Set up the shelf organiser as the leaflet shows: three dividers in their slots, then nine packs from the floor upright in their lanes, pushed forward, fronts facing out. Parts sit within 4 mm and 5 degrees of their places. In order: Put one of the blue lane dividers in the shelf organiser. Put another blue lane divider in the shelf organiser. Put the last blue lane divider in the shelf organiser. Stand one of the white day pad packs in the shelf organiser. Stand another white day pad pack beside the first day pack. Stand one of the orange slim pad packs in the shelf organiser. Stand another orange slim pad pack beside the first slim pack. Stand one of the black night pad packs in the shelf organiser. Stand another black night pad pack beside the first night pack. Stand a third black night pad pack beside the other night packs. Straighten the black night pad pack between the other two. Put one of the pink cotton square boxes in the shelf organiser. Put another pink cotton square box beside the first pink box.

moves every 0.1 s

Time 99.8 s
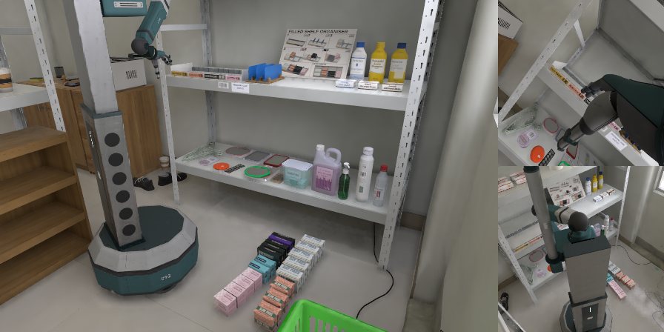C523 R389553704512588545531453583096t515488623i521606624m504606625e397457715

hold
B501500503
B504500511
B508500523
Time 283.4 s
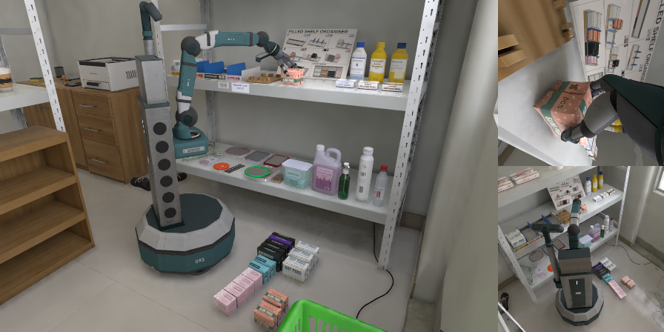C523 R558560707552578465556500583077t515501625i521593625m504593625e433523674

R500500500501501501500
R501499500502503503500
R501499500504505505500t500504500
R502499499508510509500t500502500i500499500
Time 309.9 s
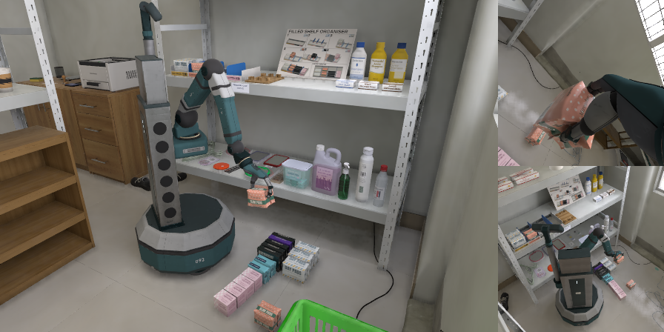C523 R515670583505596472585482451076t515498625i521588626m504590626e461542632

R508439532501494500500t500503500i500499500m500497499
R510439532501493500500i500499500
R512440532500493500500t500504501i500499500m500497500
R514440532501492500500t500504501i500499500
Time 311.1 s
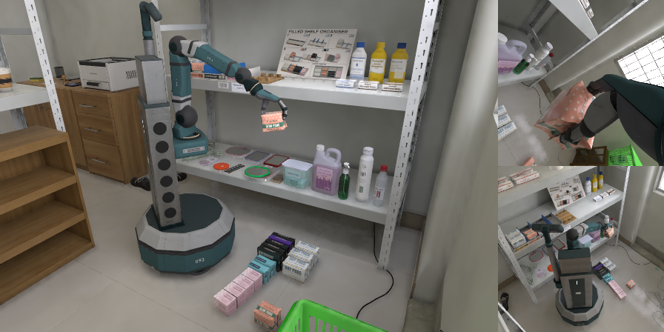C523 R531594622513596476597482482078t515496624i521588625m504590625e418522671

R520444540501490501500t500503500i500499500
R520446542501490502500
R520449544502489503500t500506501i500497500
R521452548502488504500t500506501i500498500
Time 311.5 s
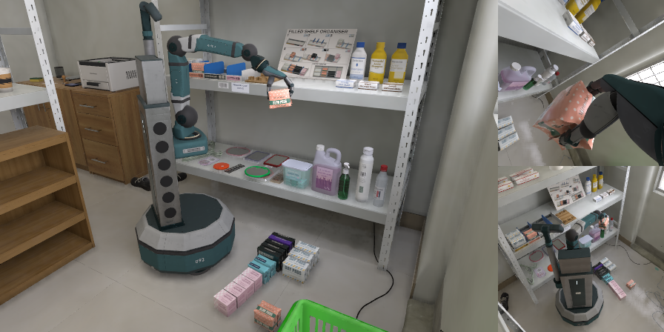C523 R539572639514597479599485496080t515494624i521589625m504590626e418522671

R522457552502487505500t500505501
R521463556501487506500i500499500
R521470560501486506500t500504501
R520477564501486505500
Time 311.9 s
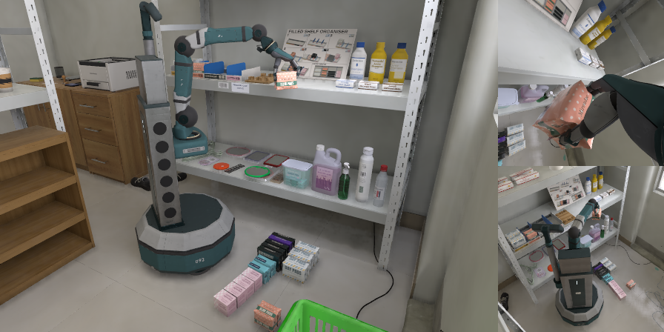C523 R547556661509598482599493515080t515494624i521589625m504590626e428523669

R520485567501486504500t500504501i500499500
R519492569501486503500
R518497571501486503500
R516502566500487502500
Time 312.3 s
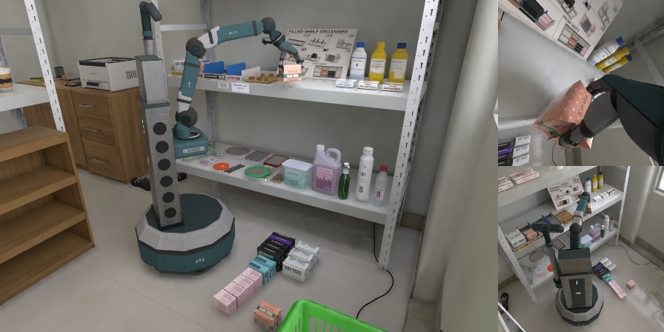C523 R555552688507598484594499534081t515493624i521589625m504590626e441525673

R513507557500489502500m500497500
R509511542501493501500t500504501
R505515527501496500500
R502514514
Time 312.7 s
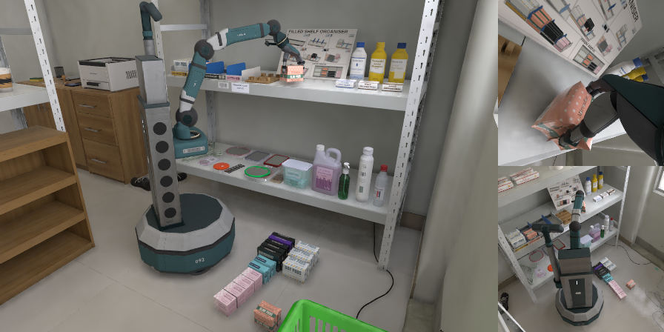C523 R559556705507599485589501545082t515493624i521589625m504590626e448527677

R500511506
R500506502t500505501
hold
R500500501t500506501
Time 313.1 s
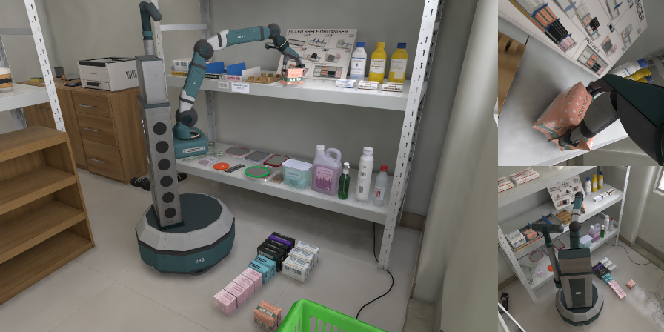C523 R559560707507599485589500545082t515493624i521589625m504590626e447527677

hold
Rt500505501
hold
hold
Ri500499500
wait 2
Rt500504501
Rt500503501i500501501m500499500
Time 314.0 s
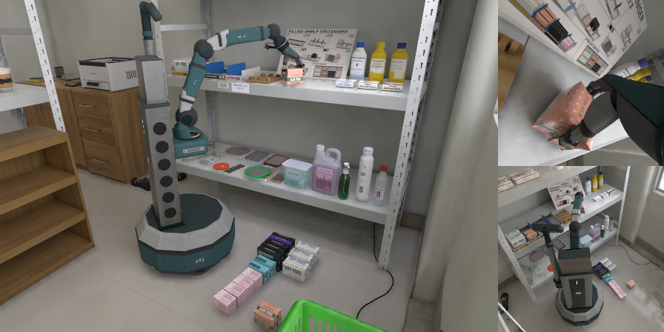C523 R559560707507599485589500545082t515493624i521590625m504591626e447527677

Rt500501501i500507501m500505500
Rt500499500i500511500m500510499
Rt500499500i500507500m500510499
Ri500507499m500508499
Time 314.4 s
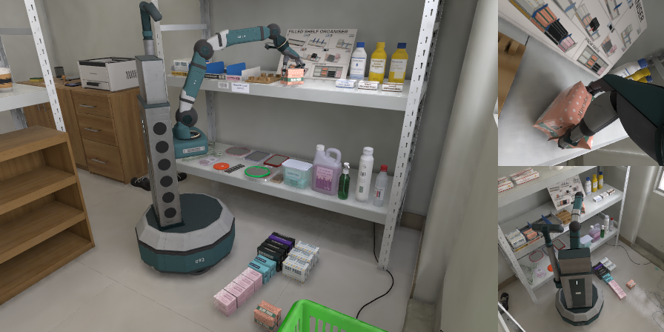C523 R559560707507599485589500545095t515491624i521601625m504600625e447527677

hold
Ri501503499m500501500
Ri501500500
R500500500502503501500i501499500
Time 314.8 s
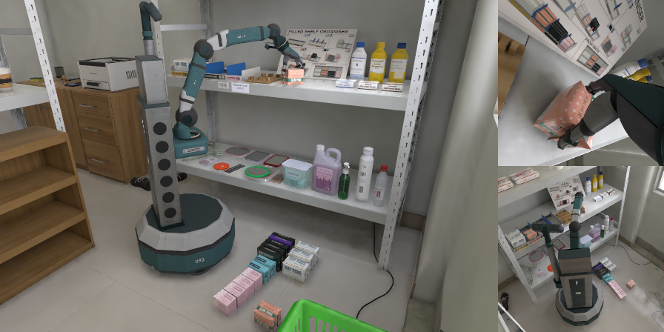C523 R559560707507599485589500545096t515490624i521605624m504604625e447527677

R499500500506508502500t499502500
R499500499512517503500i500498501
R499499499518526505500i499498501
R499499498523531504500t500501500
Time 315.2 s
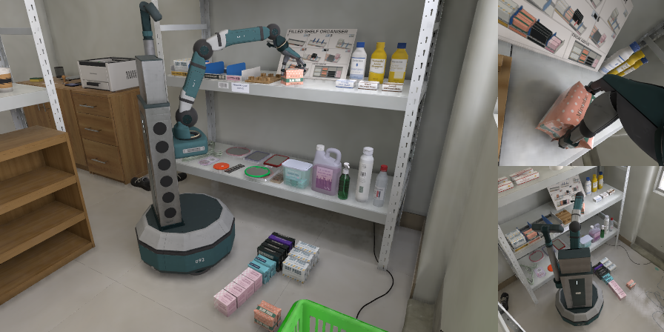C523 R559560707501600501597499523096t514491623i522605625m504603625e447527676

R499500497526534502500i499497501
R498500496527533498500
R499501496527530495500t501502500
R498500497527527493500t501503500i500498500
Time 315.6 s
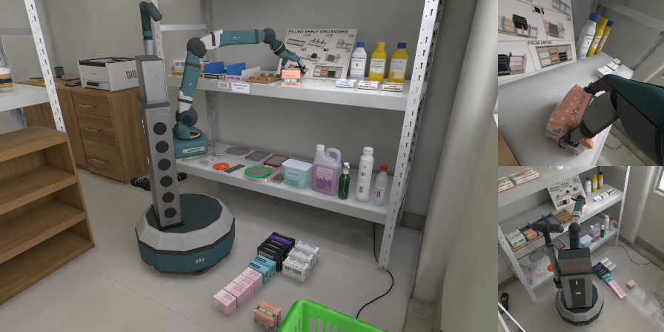C523 R559559708511592537597498474096t514491623i521603625m504603625e438524674

R498501497525523491500t502505500
R498501497520516492500t501504501i500498500
R499501498513510494500t501504502i500498501m500498500
R500501499507505497500t501494499i500508498m500507498
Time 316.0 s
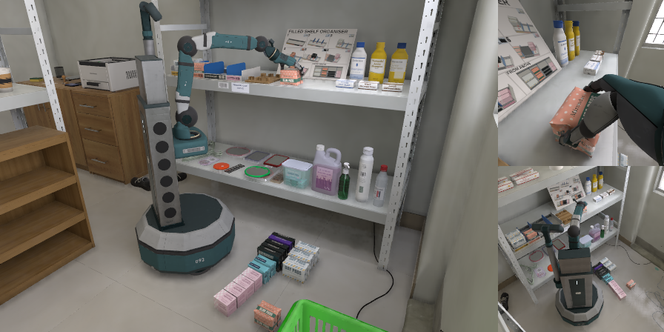C523 R559559708532575557587500451093t515494624i521602625m504603625e429523672

Rt501493499i500509497
Rt501493498i500508496
Rt500496499i500506498
R500497500t500498499
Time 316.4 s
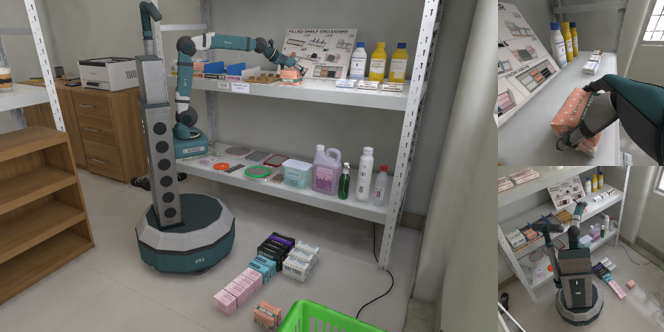C523 R559559708534574558586500449096t517487622i521610622m504610623e428523672

R500492500499499500500t499497499
R500485500495497502500t499497499i500499500
R501479500491494504500i500498501
R502477501485489506500i500497501
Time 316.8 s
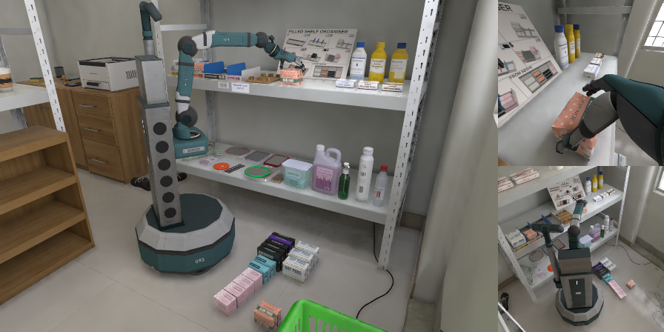C523 R559554707529579555589500453096t516484621i521611622m504610623e430523672

R502478501480483508500
R502484502476478508500i500499500
R502490503474474507500t500502500i500498501m500498501
R502495504474470504500t500504501i500498501m500499500
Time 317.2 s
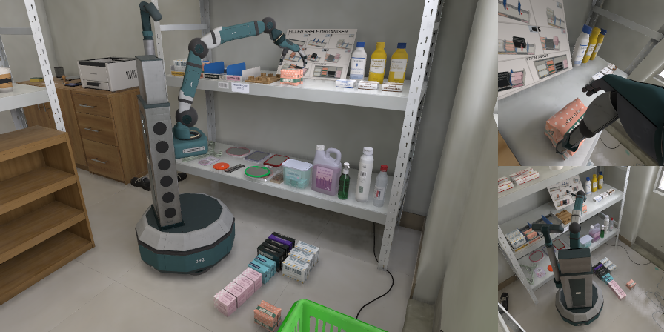C523 R559547707507595530599499483096t515484621i521609622m504610623e443526675

R501498505474467501500t500502501m500499501
R499499506475466498500t500501500
R498500506476466495500t500504501i500496501m500498500
R497501505477466492500t500501501i500499501m500499500
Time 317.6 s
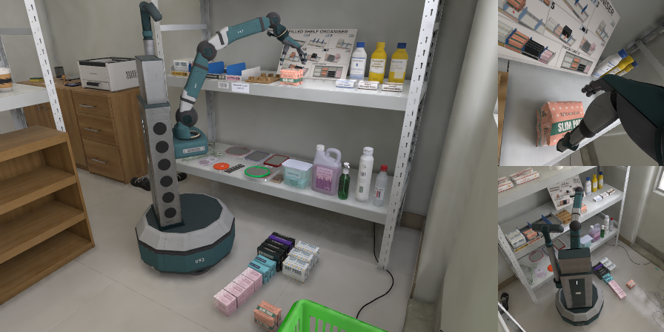C523 R558547707503600494594499533096t516487622i521607623m504609624e451528678

R497501503478467489500t500503501i500498501m500499500
R496501503479469485500t500506502i500497501m500498501
R495502503480472483500t500499500i500501500m500500501
R495502502482476482500i500501500m500499501
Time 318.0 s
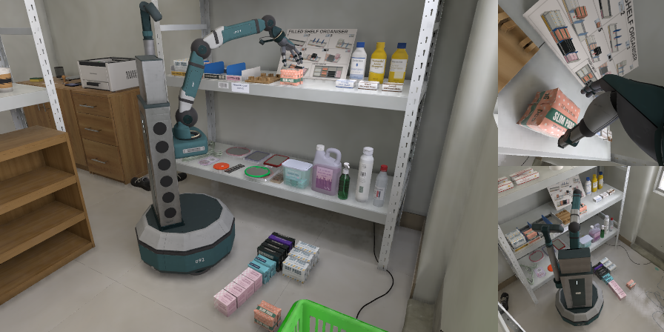C523 R558547708532590471570499572096t516491624i521604625m504607625e442525676

R496502501484480482500
R496502501488486486500
R497501501493491490500
R499501500496496495500
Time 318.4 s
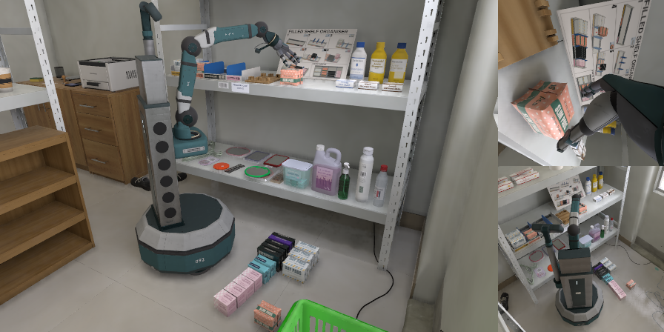C523 R558547708557575466552500586096t515487623i521606624m504607625e432523674

hold
R500500500500500500500
hold
hold
R500503499501501501500
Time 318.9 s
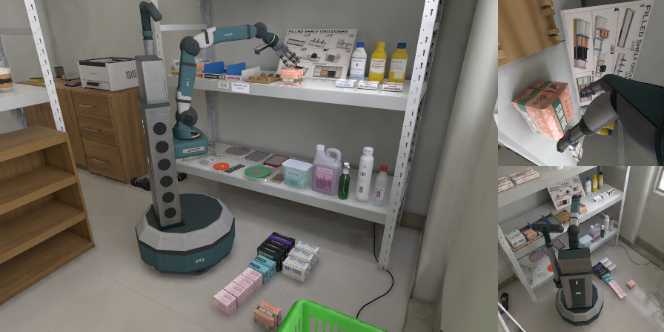C523 R557547708558573465551500586096t515487623i521606624m504607625e432523673

R500507498501502502500
R500514498502503503500
R500519498502503503500
R500521498501502502500
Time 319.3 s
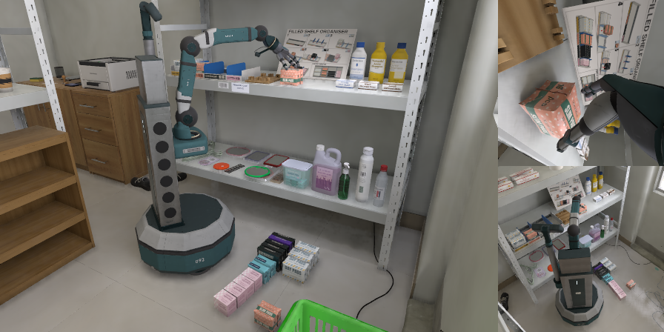C523 R557553707554576465554500584096t515487623i521606624m504607625e432523673

R500520499501501501500
R499515500
R499509500t500506501i500495501m500494500
R500504500t500512501i500488501m500488500
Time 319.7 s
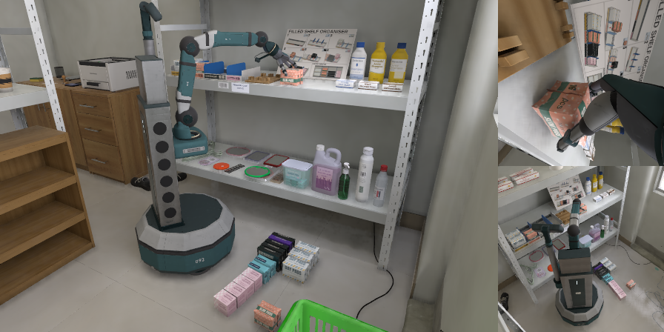C523 R557559707554577465555500584096t515488623i521605625m504606625e431523673

Rt500511501i500490501m500487500
Rt500507500i500495500m500494500
Rt500503500m500499500
Rt500507501i500496500m500499500
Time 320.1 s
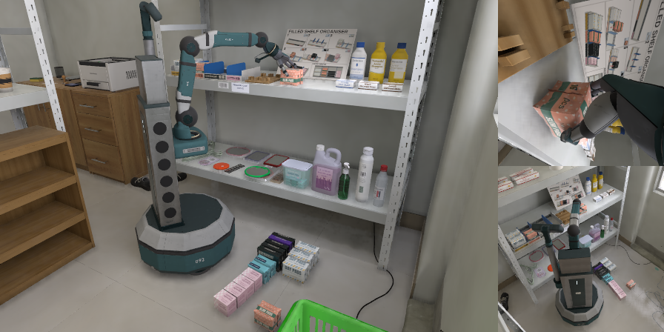C523 R557560707553577465554500584081t515499624i521595625m504595625e432523673

R500500500500501501500t500502500i500497500m500498500
R500500500502503503500t500506500
R501499500505506506500t500509500i500496500m500497500
R503498499510512511500m500497500
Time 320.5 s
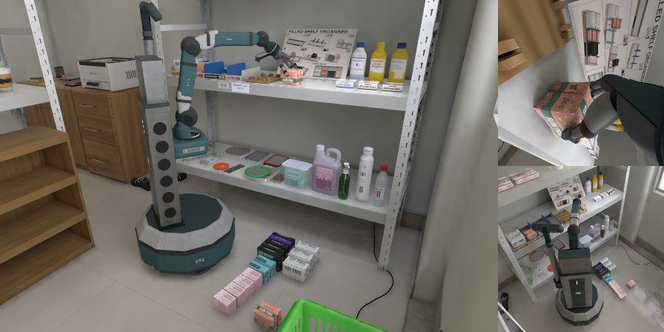C523 R557560707548581466558499581074t515503624i521592625m504593625e433523674

R504498499514518515500t500506500m500497500
R505498498518524517500m500497500
R505497497520528517500t500503500
R505498497522532514500t500502500
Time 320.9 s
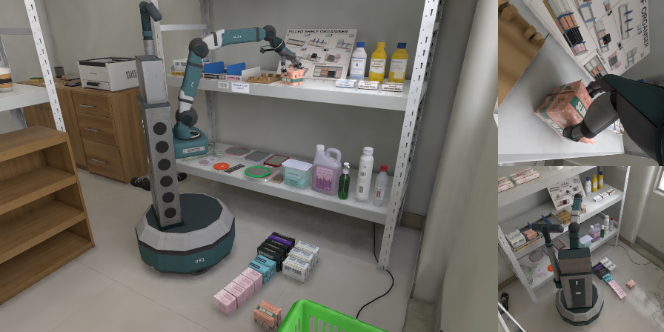C523 R558559706517596478582499558070t515506624i521591625m504591625e443526676

R503499496524534511500
R502499495525535508500i500498500
R501499495525535505500t500502500
R500500496524532502500
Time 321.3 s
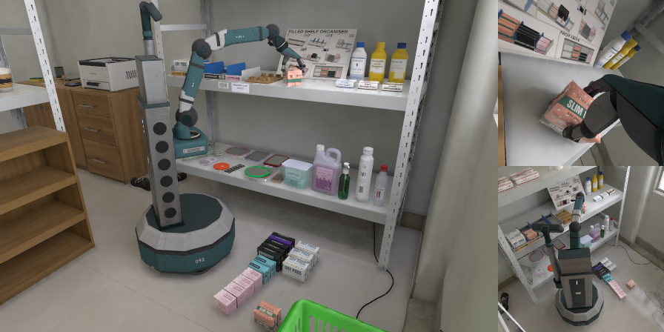C523 R558559706501599510600498509071t515505624i521591625m504591625e445526675

R499500495521527500500i500499500
R500500496514517500500
hold
R500500500498498500500t500499501i500500501m500501501
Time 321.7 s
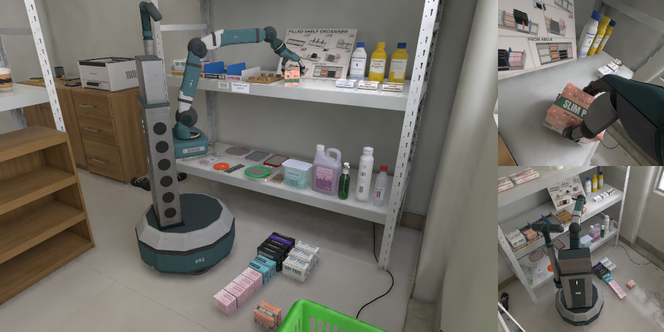C523 R558559706506595530598500482071t515505624i521592625m504591625e441525674

R500500501495494501500t500495501i500504501m500504501
Rt500492500i500505500m500507500
Rt501493500i500504500
Ri500503500
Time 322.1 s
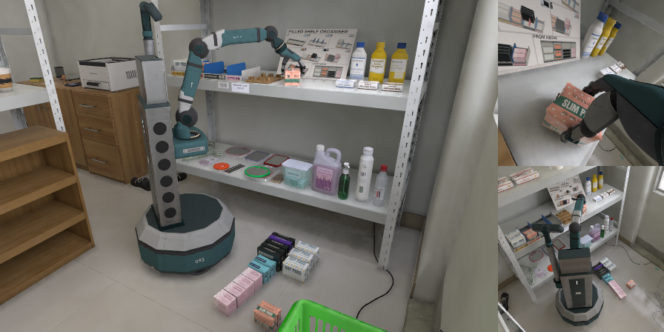C523 R558559706503597526599500487084t515497624i521597626m504597625e442525674

Rt500498500i500501500
hold
Rt500501500
Rt500506500i500495500m500494500
Rt500512500i500489500m500488500
Rt500511500i500489500m500488500
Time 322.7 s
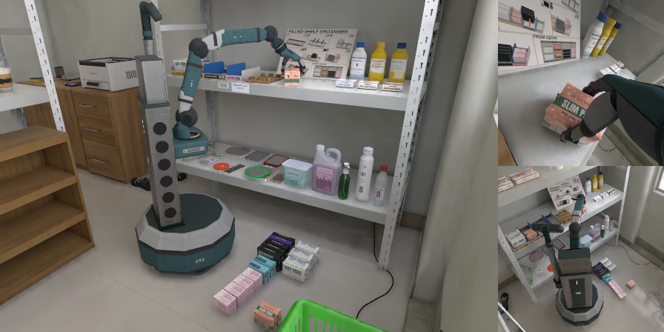C523 R558559706503597526599500487077t515500625i521593626m504593625e442525674

Rt500501500i500500499m500499500
Rt500506500i500497500m500499500
Rt500509500i500495500m500498500
hold
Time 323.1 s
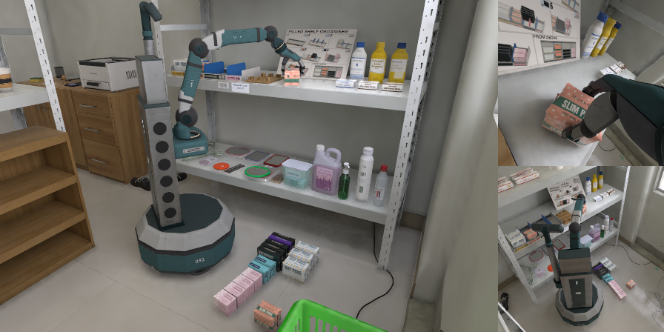C523 R558559706503597526599500487070t515505624i521590625m504589625e442525674

Rt500508500m500496500
Rt500508500i500494500m500496500
hold
Rt501508500i500494500m500496500
R500498500t501508500i500494500
R500492500m500496500
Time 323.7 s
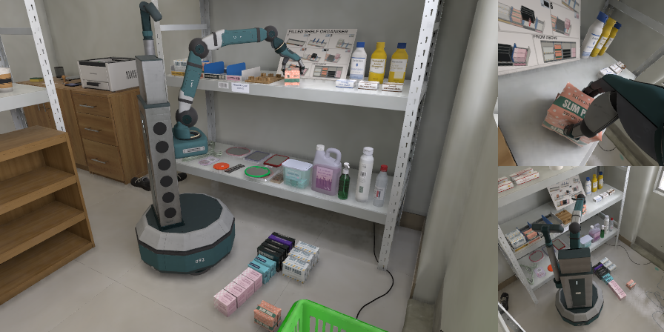C523 R558559706503597526599500487062t515509624i521587625m504585625e442525674

R499483501500499500500i500494500
R498469505t500508499i500494500
R495459511500498500500i500494500m500497499
R491457521500495500500
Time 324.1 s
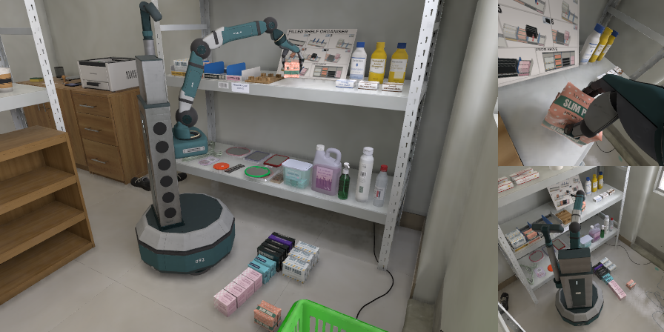C523 R557547708503597526599500489059t515510624i521586625m504584625e444526675

R486462533500492500500t500505500
R480473545500490500500i500496500
R476485553500489500500t501503500m500498500
R472493557500488500500i500497500
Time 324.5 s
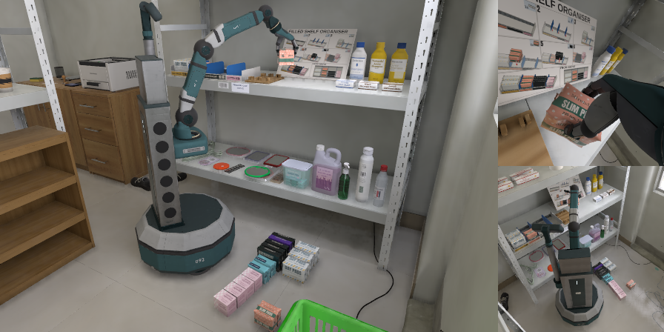C523 R549535725500597525600500503060t515509624i521585625m504583625e447527680

R470499558500487500500t501503500
R467502557500487500500m500499500
R464502556501487500500t500503500
R461501555501487501500i500498500
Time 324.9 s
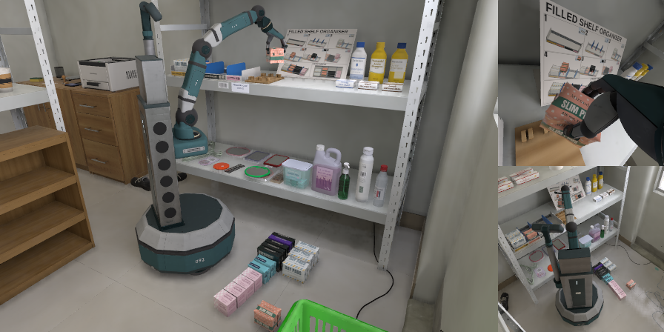C523 R536536748495597525598500522061t515508624i521585625m504583625e444527684

R459501553501487501500
R457501551500487500500
R454500549501487500500
R451500547501487500500i500497500
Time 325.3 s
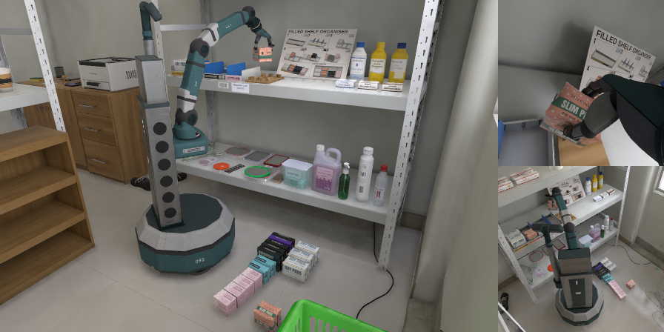C523 R518536768490597523592500540062t515507624i521586625m504583625e440527688

R449501544500487501500
R447500541500487501500
R445500540501487500500
R443500536501487500500
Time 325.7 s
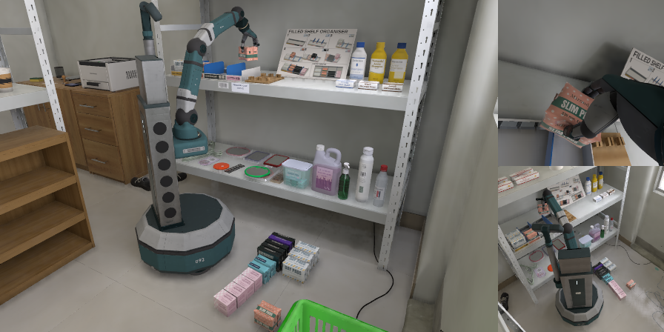C523 R497536785485597521582500557062t515507624i521586625m504583625e436526690

R441500533500487501500t500505500
R440500531500487501500
R439500529500486500500
R437500525501486500500
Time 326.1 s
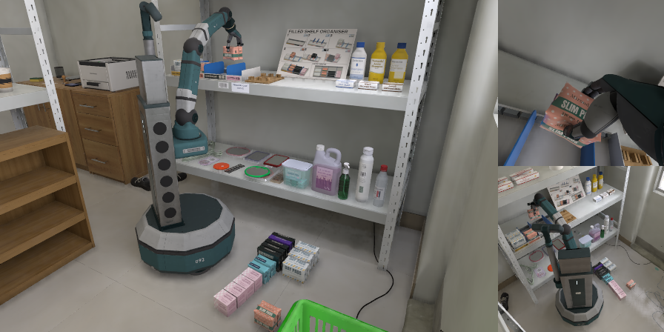C523 R473536797482597517569500572062t515507624i521586625m504583625e431526693

R437500523501487501500
R440499520501488501500
R446500517500489501500
R459500512500492501500
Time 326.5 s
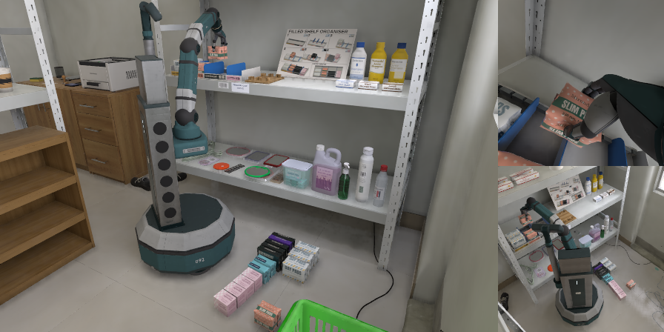C523 R449536805479597514555500583062t515507624i521586625m504583625e427526695

R472500508500495501500
R485500504500497500500
hold
R498500501
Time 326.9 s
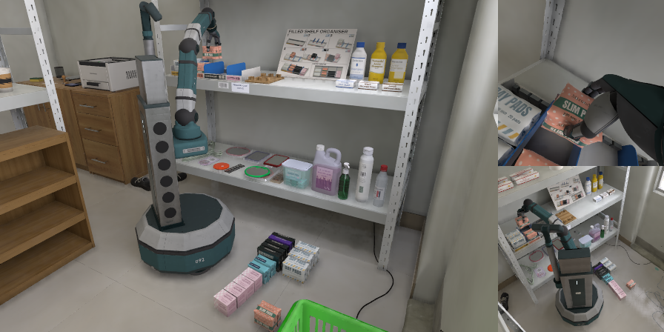C523 R442536807478597513551500586062t515507624i521586625m504583625e426527696

hold
hold
hold
R500504499501501501500
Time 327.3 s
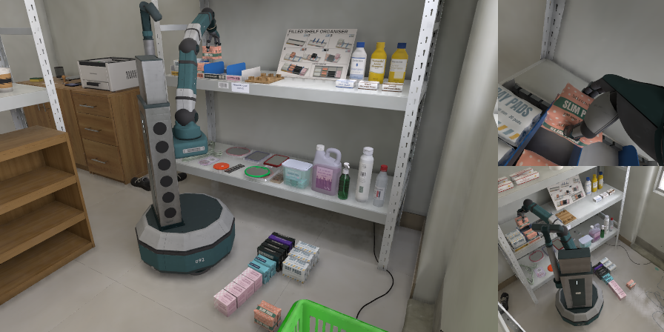C523 R442536807478597513551501586062t515507624i521586625m504583625e426527696

R500511499
R499518498
R498524497
R497527495
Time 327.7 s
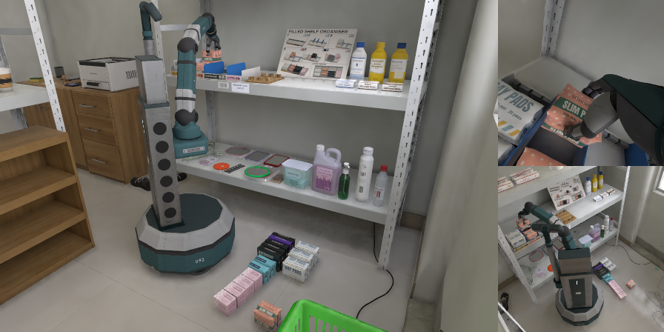C523 R441543806477596514552500586062t515507624i521586625m504583625e425525691

R497526493
R496523492
R496518491
R496514491501500501500
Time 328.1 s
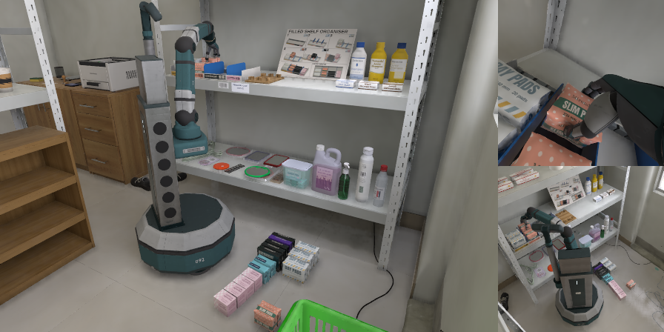C523 R440553803477596514551500586062t515507624i521586625m504583625e423524684

R496511492
R496509494
R498507497
R499505498
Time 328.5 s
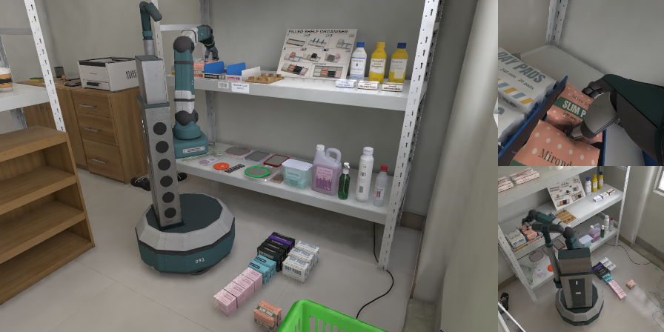C523 R438558801476596515552500586062t515507624i521586625m504583625e423523681

R499503499t500504500
Rt500501500i500500501m500502500
R500501500t500494501i500506501m500508501
Rt500490500i500509500m500512500
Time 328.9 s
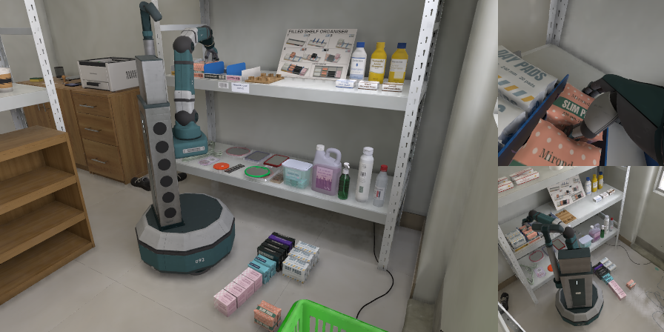C523 R438558801476596515552500586067t515506624i521589626m504586625e423523680

Rt500491500i500508499m500511500
Rt500493499
Rt500494500i500502500m500503500
Rt500494499
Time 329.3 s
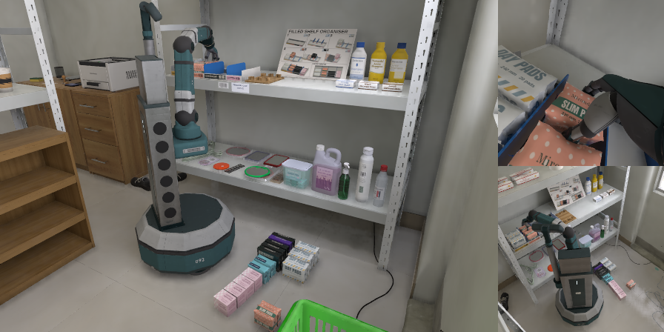C523 R438559801476596514552500586083t515499624i521597625m504597625e423523680

hold
hold
hold
R501497499
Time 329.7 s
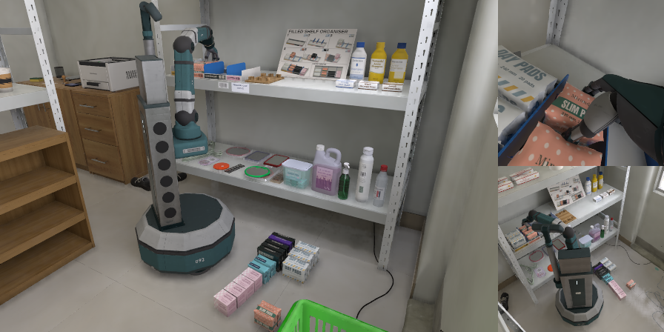C523 R438559801476596514552500586085t515497624i521597626m504597626e423523680

R501492499
R502485498
R502478498t501490499i500505500m500506500
R502472498500501500500t501489498
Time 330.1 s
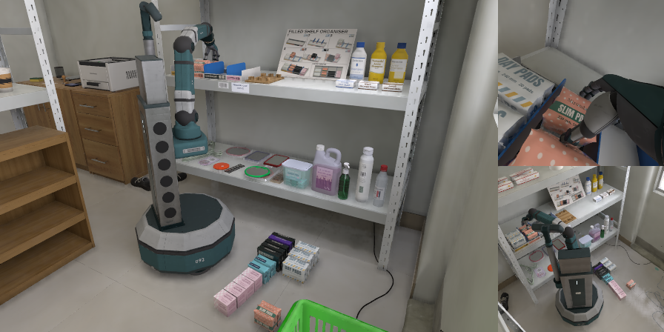C523 R439553800476596514552500586089t515494624i521598626m504598626e423523681

R502470499t501491498i500505500
R501476500t500498500
R500484500t499503501
R500491500t499505502
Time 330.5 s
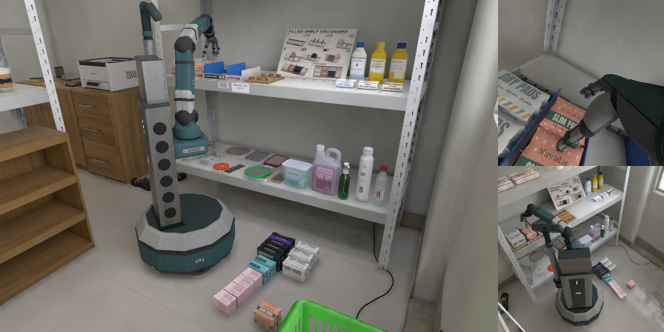C523 R439543800476596514552500585096t516487623i521601626m504603626e423524684

hold
hold
hold
hold
hold
